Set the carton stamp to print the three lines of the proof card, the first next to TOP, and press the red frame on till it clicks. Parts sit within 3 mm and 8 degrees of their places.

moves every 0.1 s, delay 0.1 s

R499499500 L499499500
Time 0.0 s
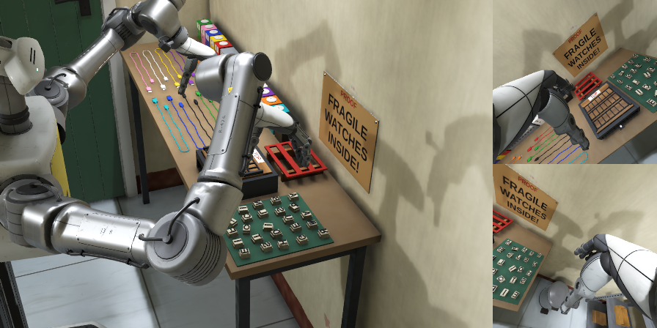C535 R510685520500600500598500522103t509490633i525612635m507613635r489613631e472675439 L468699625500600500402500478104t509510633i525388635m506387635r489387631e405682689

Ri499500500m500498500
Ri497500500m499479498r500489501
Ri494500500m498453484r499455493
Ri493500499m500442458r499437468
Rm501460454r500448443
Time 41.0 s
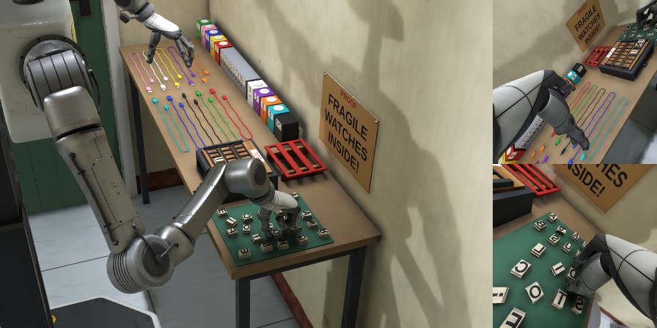C535 R516764556494600497590507543014t515529634i516573635m507547580r489544571e445717474 L437709691500600500400500508104t509510633i525388635m506387635r489387631e340619722

Rt500503501i500495500
Rt500503500i500495500
Rt500502499i500498499
Rt500506498i501494498m500500498r500500498
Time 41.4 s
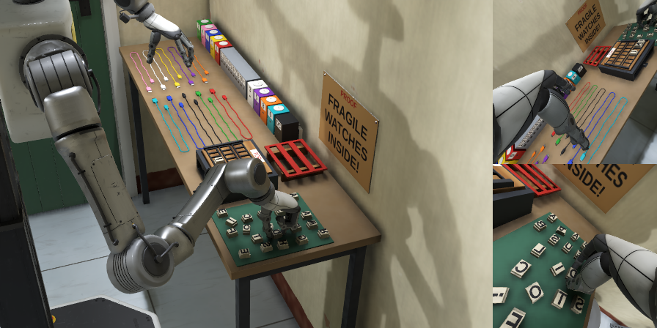C535 R516763556494600497590507543011t515531635i516569636m507547580r489544571e445717474 L437709691500600500400500508104t509510633i525388635m506387635r489387631e340619722

Rt500509498i501492498m500500496r500500497
R499499499t500508498r500500497
R499498499t500509498i501492498m500500497r500500497
R500497499t500508498m500500497r500500497
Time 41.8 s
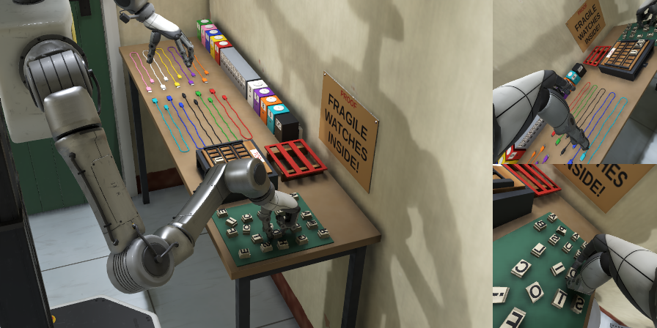C535 R516764556493600497590507543010t515532634i516568635m507547577r489544568e445717474 L437709691500600500400500508104t509510633i525388635m506387635r489387631e340619722

R500495499t500508498m500500497r500500497
R499487500t500509498m500500497r500500497
R497478504t500509498m500500497r500501497e509494500
R489469517500501500500e512498508
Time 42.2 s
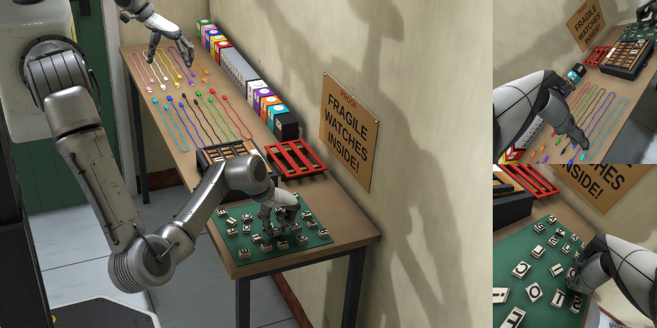C535 R516760556494600497590507543010t515532634i516568635m507547573r489544564e446716474 L437709691500600500400500508104t509510633i525388635m506387635r489387631e340619722

R480465530t500509498m500500497r500501498
R474468540500502500500
R472475545500502500500t500509498m500500497r500501498
R471482547500502500500
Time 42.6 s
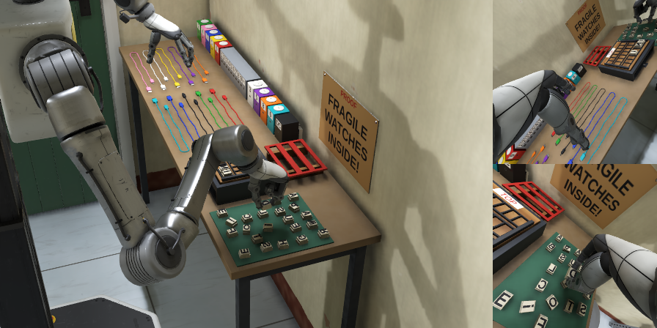C535 R508747569494600498591507541010t515532634i516568635m507548570r489545562e450718480 L437709691500600500400500508104t509510633i525388635m506387635r489387631e340619722

R470486548500502500500t500508498m500501498r499501499
R469489548e506512549
R469492547500502501500e505510549
R470494547500502501500e501508550
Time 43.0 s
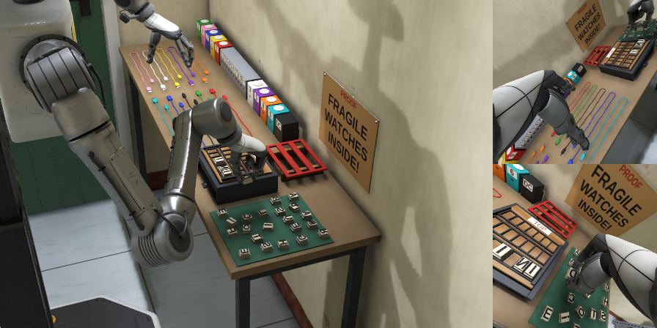C535 R497743586494600498592506539010t515532634i516568635m507548568r489546560e452724499 L437709691500600500400500508104t509510633i525388635m506387635r489387631e340619722

R469496548500502501500e497507551
R469497548e495505551
R470499547500501500500e493504548
R473501541e493502542
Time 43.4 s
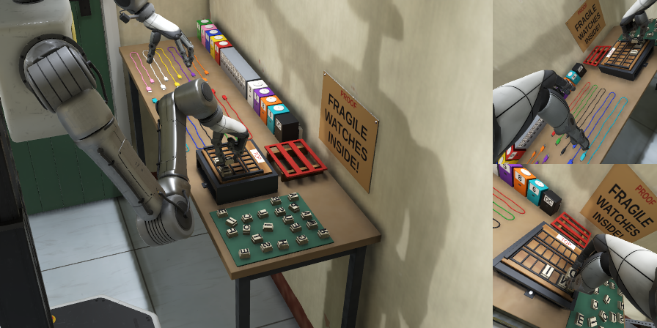C535 R483741609493600497593507536010t515532634i516568635m507549567r488546560e451727520 L437709691500600500400500508104t509510633i525388635m506387635r489387631e340619722

R478502533501501500500e493501533
R487502518
R495501506
hold
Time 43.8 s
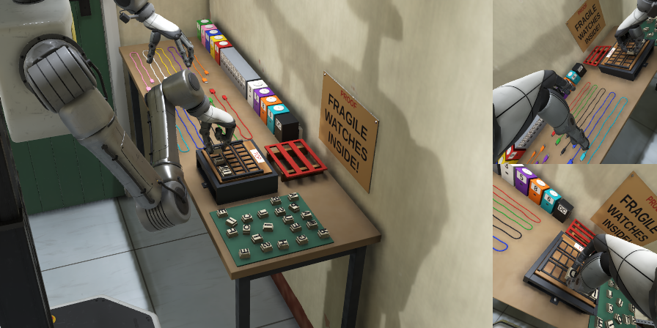C535 R476742621493600498593507535010t515532634i516568635m507549567r488546560e449728533 L437709691500600500400500508104t509510633i525388635m506387635r489387631e340619722

hold
hold
hold
R500506500500501500500
R500513500
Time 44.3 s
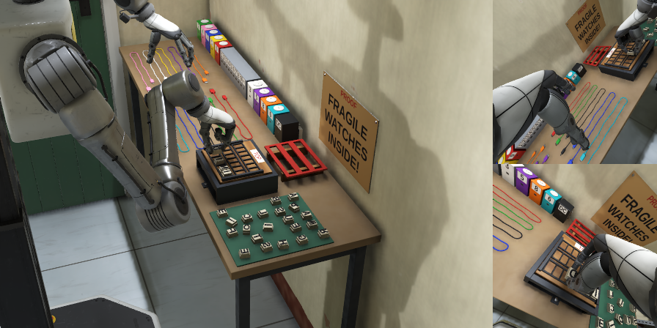C535 R476742621493600498593507535010t515532634i516568635m507549567r488546560e448728533 L437709691500600500400500508104t509510633i525388635m506387635r489387631e340619722

R499515499500501500500
R499511498
R500506499
R500502499
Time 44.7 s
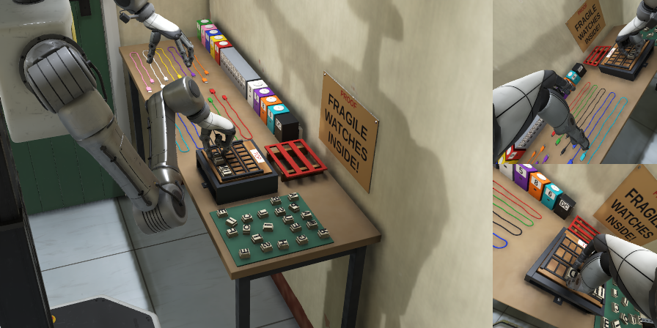C535 R476747621493600498594507534010t515532634i516568635m507549567r488546560e447729532 L437709691500600500400500508104t509510633i525388635m506387635r489387631e340619722

hold
Ri501493498
Rt501507499i501495499
Rt500502500i500498500
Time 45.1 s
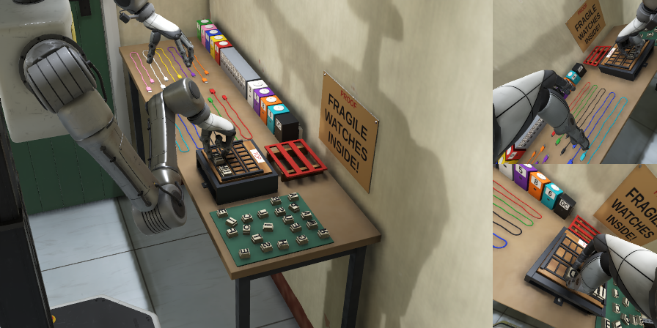C535 R476748621493600498594507534010t515532634i516568635m507549567r488546560e447729532 L437709691500600500400500508104t509510633i525388635m506387635r489387631e340619722

Rt500500499i500501500
Rt500500499
Rt500499500i500501500
Ri500502500
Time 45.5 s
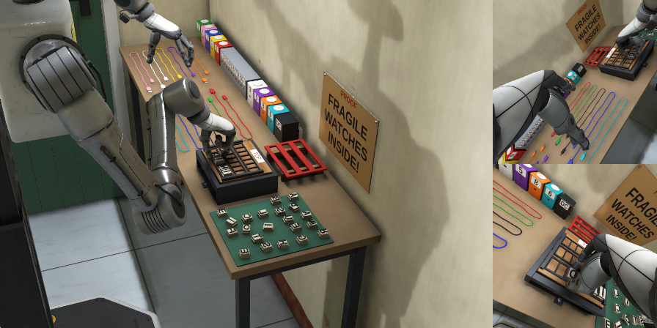C535 R476748621493600498594507534012t515530634i516569635m507549567r488546560e447729532 L437709691500600500400500508104t509510633i525388635m506387635r489387631e340619722

Rt500498500i500503500
Ri500504501
R500500499i500504501
Ri499505501
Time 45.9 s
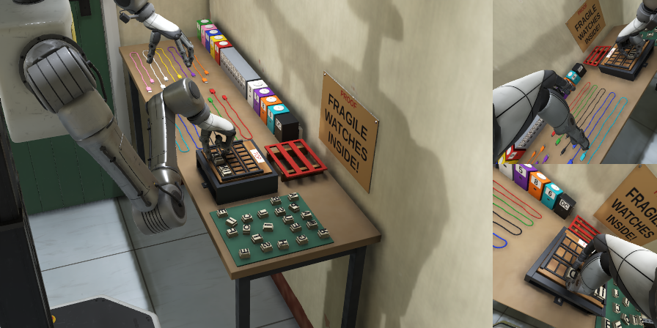C535 R476748621493600498594507534014t515528634i517569635m507549567r488546560e447729532 L437709691500600500400500508104t509510633i525388635m506387635r489387631e340619722

hold
R501499499i499506501
R501498499
R501491498i499507501
R504483495
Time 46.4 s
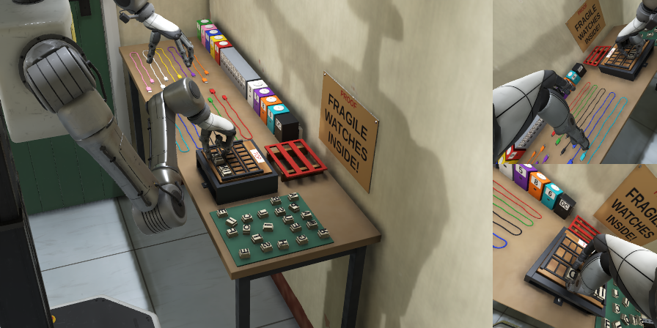C535 R476748621493600498594507534015t515528634i517569635m507549567r488546560e447729532 L437709691500600500400500508104t509510633i525388635m506387635r489387631e340619722

R516476485m500500501
R529475473500500499500i500498500m500499506r500498505e526488481
R538482465500501498500m500498508r501499506e529486469
R541492461501501498500m499498508r501499506e522489464
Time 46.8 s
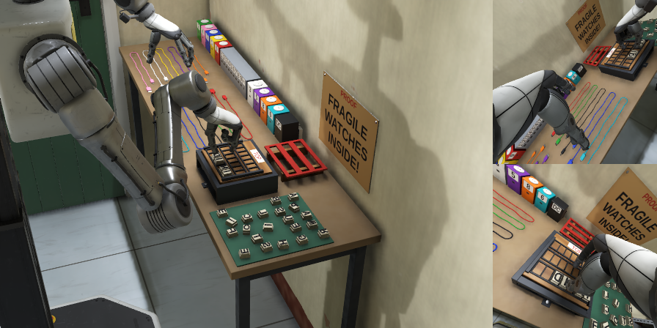C535 R482740616493600498594507534017t515528634i516575636m507548569r488546562e452726529 L437709691500600500400500508104t509510633i525388635m506387635r489387631e341619722

R541500461501501498500t500501500m499500505r500499506e513493462
R541504462501500498500m499501504r500499505e510493462
R540508462500500498500m500500503e507492463
R540510462500501497500i500499500m500500502e505491464
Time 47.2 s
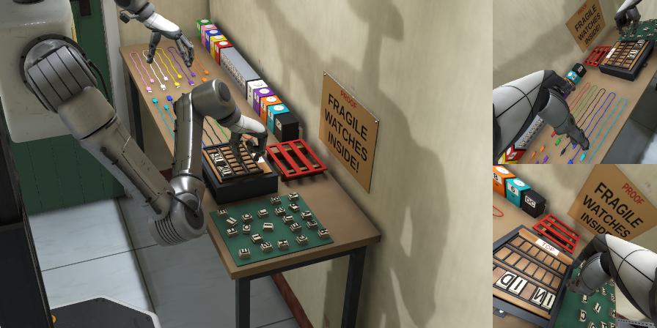C535 R500739601496600499594504533015t515528634i516574636m507547577r489544570e459722513 L437709691500600500400500508104t509510633i525388635m506387635r489387631e340619722

R540512462501501497500m500501502e503491465
R540514462m500501501e502490467
R539515463501500498500e501491470
R539516464501501497500e501490473
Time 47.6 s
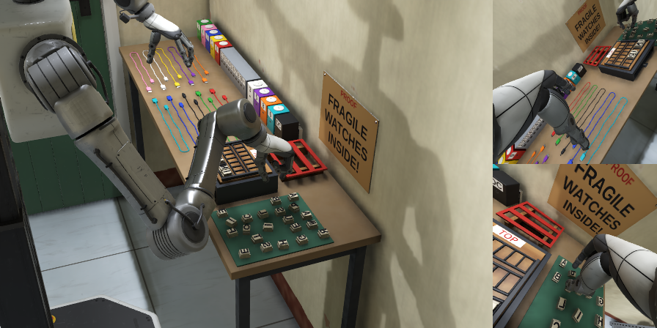C535 R517744585498600500595502533015t515529634i516573636m507547580r489544571e460719499 L437709691500600500400500508104t509510633i525388635m506387635r489387631e340619722

R539519464501501497500
R537521465
R531520469
R523518476501500498500
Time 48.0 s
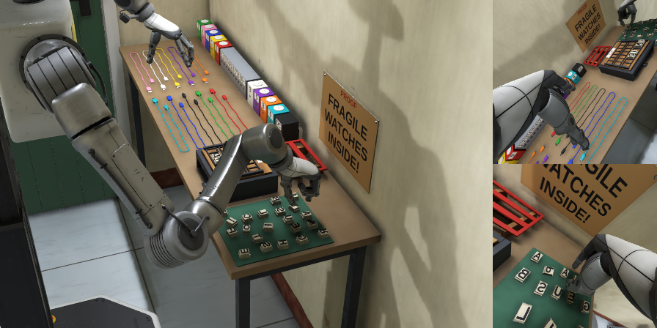C535 R533751571501600501595499532015t515529634i516573636m507547580r489544571e461715489 L437709691500600500400500508104t509510633i525388635m506387635r489387631e340619722

R513513487
R504507495
hold
hold
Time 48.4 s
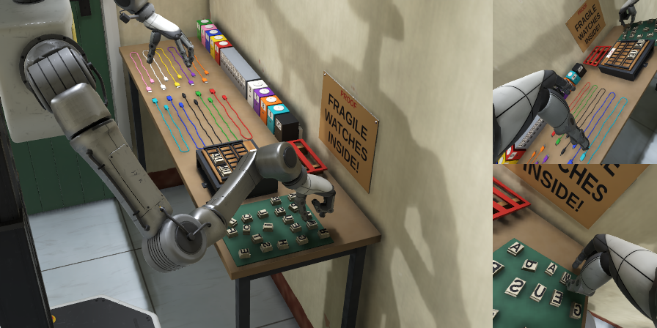C535 R540757565502600501595497532015t515529634i516573636m507547580r489544571e460714486 L437709691500600500400500508104t509510633i525388635m506387635r489387631e340619722

R499500500
hold
hold
hold
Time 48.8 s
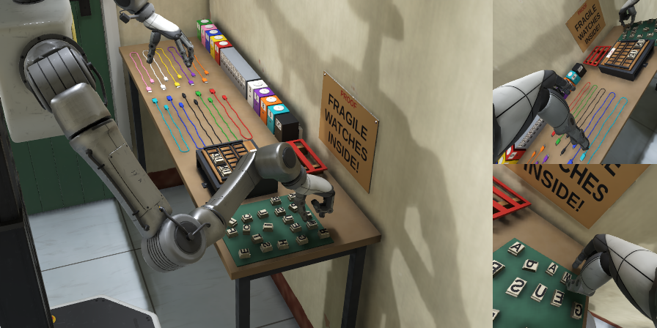C535 R540757565503600501595497532015t515529634i516573636m507547580r489544571e460714486 L437709691500600500400500508104t509510633i525388635m506387635r489387631e340619722

R498505499500501500500t500498500i500501500
R498510499
R498514499t500499500
R499513499
R499509499
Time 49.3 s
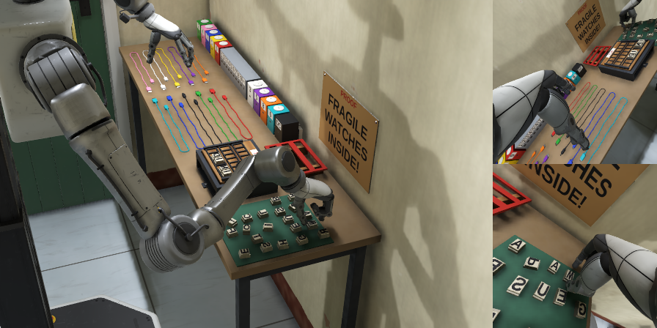C535 R539761565502600501595497531017t515527634i516574636m507547580r489544571e459715487 L437709691500600500400500508104t509510633i525388635m506387635r489387631e340619722

hold
hold
hold
Rt500503500i500495500
Rt501505500i500494500
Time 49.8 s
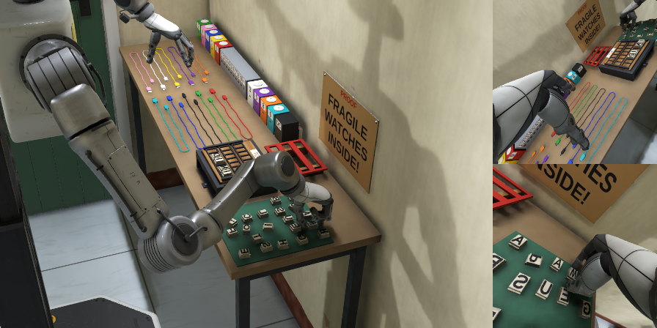C535 R539763565502600501595497531017t515527634i516574636m507547580r489544571e458716488 L437709691500600500400500508104t509510633i525388635m506387635r489387631e340619722

Ri501493499
Rt501504500i501493499
Rt500502499i500495499
Rt501507498i501492498m500500498r500500498
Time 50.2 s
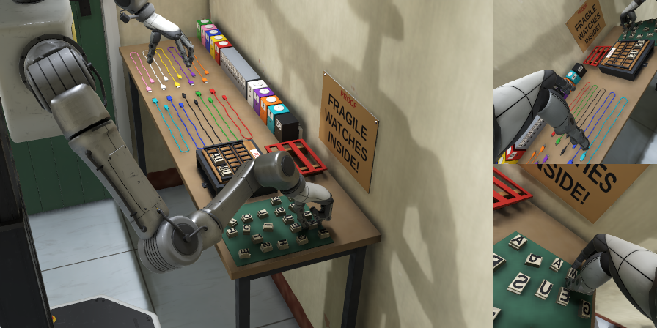C535 R539763565503600501595497531011t515530634i517569636m507547580r489544571e458716488 L437709691500600500400500508104t509510633i525388635m506387635r489387631e340619722

Rt501509498i501491498m500500496r500500497
Rt501510498r500500497
Rt501508498i501493498m500500497r500500497
R500499499t501507498m500500497r500500497
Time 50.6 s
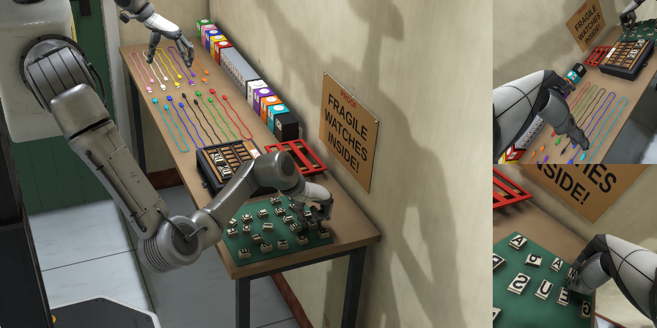C535 R539763565503600501595497531010t515531634i517567636m507547576r489544568e458716488 L437709691500600500400500508104t509510633i525388635m506387635r489387631e340619722

R500498499t501507498m500500497r500500497
R500497499t501507498m500500497r500501497
R499492499
R498484500t501508498m500500497r500501498
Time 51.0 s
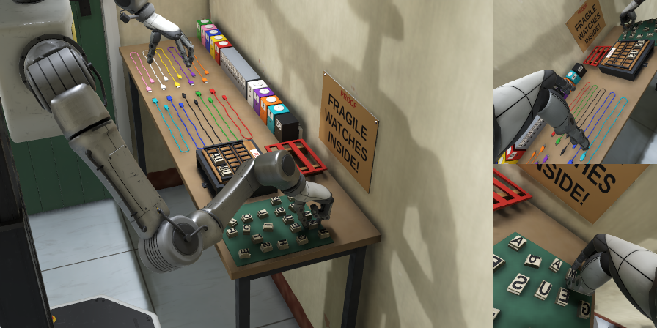C535 R539763565502600501595497531009t516532634i517566635m507547573r489544564e458716488 L437709691500600500400500508104t509510633i525388635m506387635r489387631e340619722

R492479505500492500500
R482480513500478500500t501508498i501493498m500500497r500501498e513482482
R476483518500464500500
R476484518500454501500t501508499m500501498r500501498
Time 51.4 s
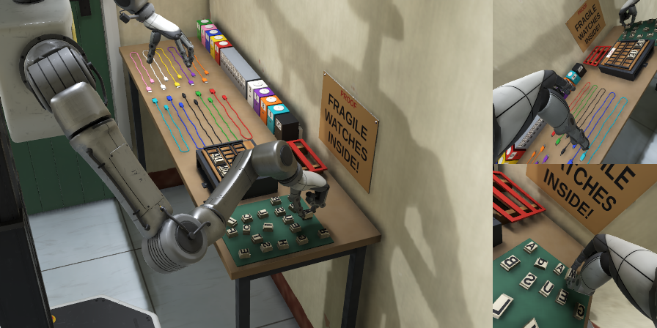C535 R535755569503600501587497549008t516532633i517566635m507548570r489546562e461712484 L437709691500600500400500508104t509510633i525388635m506387635r489387631e340619722

R478485517500450501500
R478487516501449501500
R478488516501449501500
R478488517501449502500e538455511
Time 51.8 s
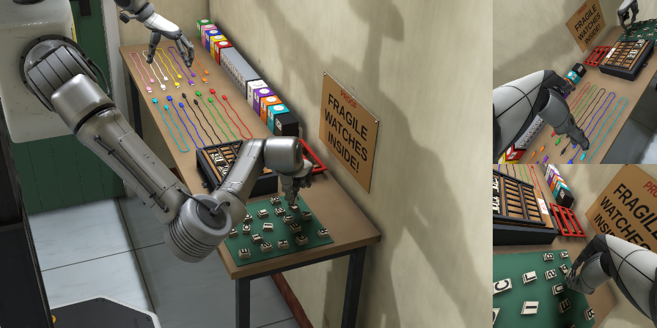C535 R526750576502600501535498594009t516532634i517566635m507548568r489546560e473695475 L437709691500600500400500508104t509510633i525388635m506387635r489387631e340619722

R478488518501449502500e534467524
R477489518501449502500
R477489518500449501500
R476490519500449501500
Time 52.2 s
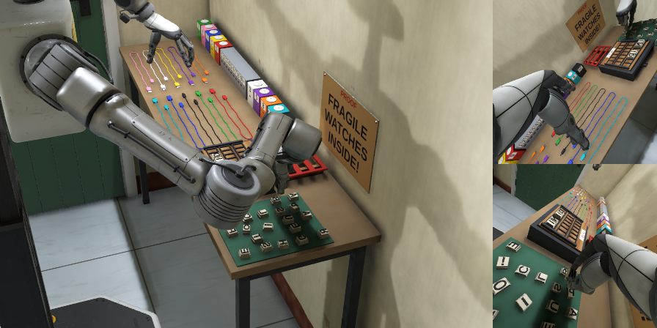C535 R517746584500600502465498593009t516532634i517566635m507548568r489546560e487681482 L437709691500600500400500508104t509510633i525388635m506387635r489387631e340619722

R476491520500449501500
R476492520500449501500
R475492519499448501500
R475493519499448501500
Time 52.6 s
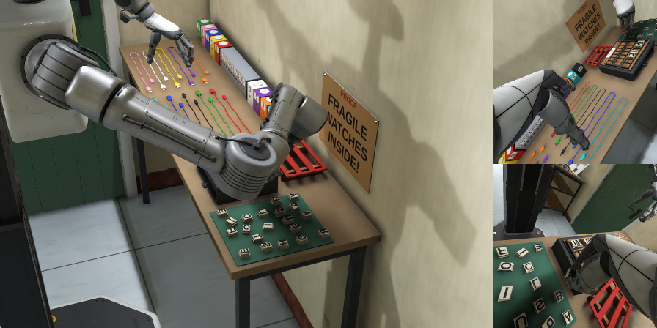C535 R507743592499600502412498547009t516532634i517566635m507548568r489546560e495678502 L437709691500600500400500508104t509510633i525388635m506387635r489387631e340619722

R476494519499451501500
R476495519499457501500e504493556
R477496518499465500500e501493546
R480498515500475500500
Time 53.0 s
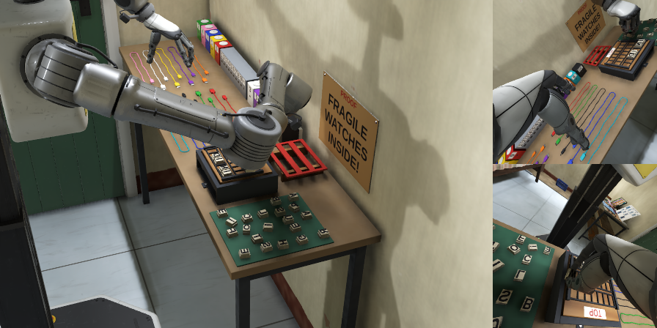C535 R497741600497600500401497483009t516532634i517566635m507548568r489546560e498676524 L437709691500600500400500508104t509510633i525388635m506387635r489387631e340619722

R486499510500485500500
R492501504
R497501501
R499501499
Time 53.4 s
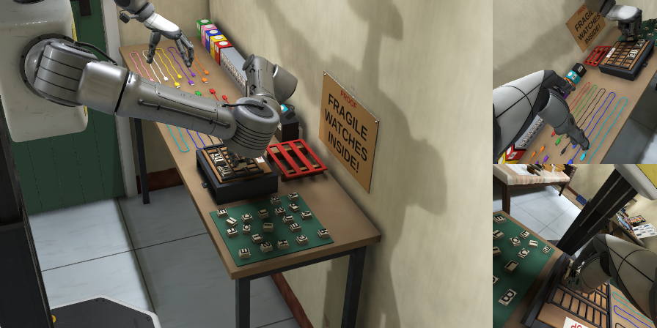C535 R493741604498600499406497465009t516532634i517566635m507548568r489546560e498675534 L437709691500600500400500508104t509510633i525388635m506387635r489387631e340619722

hold
hold
R499506500500502500500
R498513501500503500500
R498515500500503500500
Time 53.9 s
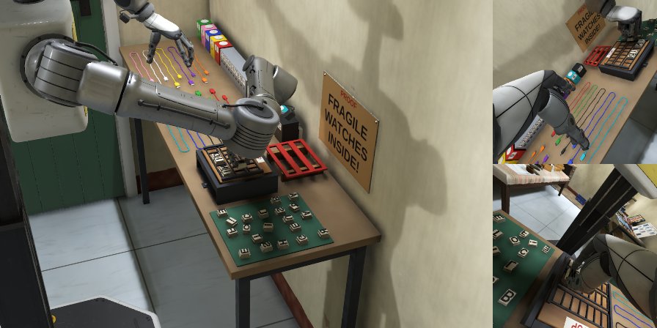C535 R493742604497600499406497466009t516532634i517566635m507548568r489546560e497676534 L437709691500600500400500508104t509510633i525388635m506387635r489387631e340619722

R499511499
R499506499
R499502499
hold
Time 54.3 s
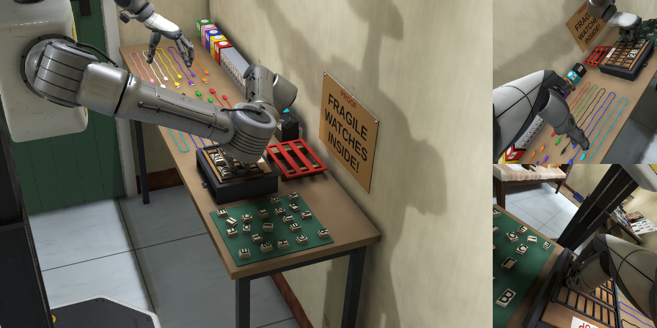C535 R492747604497600499405497469009t516532634i517566635m507548568r489546560e496679535 L437709691500600500400500508104t509510633i525388635m506387635r489387631e340619722

hold
Rt501504499i500497499
Rt500499500i500499500
Ri500501500
Rt500499500
Rt500499500i500501500
Rt500499500i500501500
Rt500497500i500502500
Ri500502500
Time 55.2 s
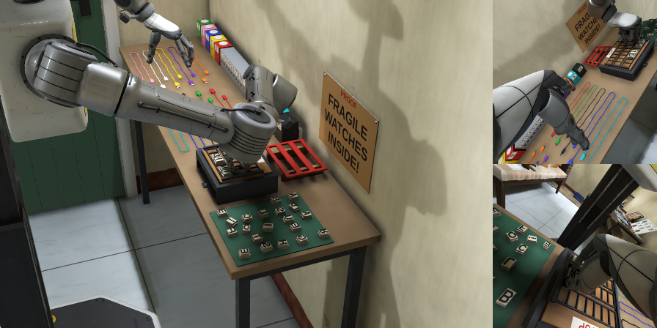C535 R492747604497600499405497469011t515531634i517569635m507548568r489546560e496679535 L437709691500600500400500508104t509510633i525388635m506387635r489387631e340619722

hold
Rt500497500
hold
Rt500496501
R499499499
hold
R499494498t499496501
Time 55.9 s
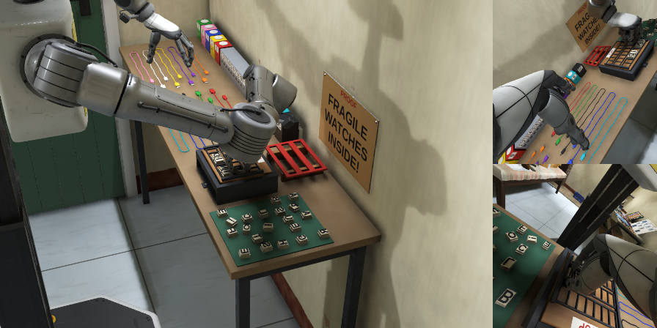C535 R492747604497600499405497469013t515530634i517570635m507548568r489546560e496679535 L437709691500600500400500508104t509510633i525388635m506387635r489387631e340619722

R499486497
R495482488500499499500t500499500i500501500m500499502r500499502
R489484474501499498500t500503500i499501500m500499506r500498505
R484494462501499497500m500500506r500499506
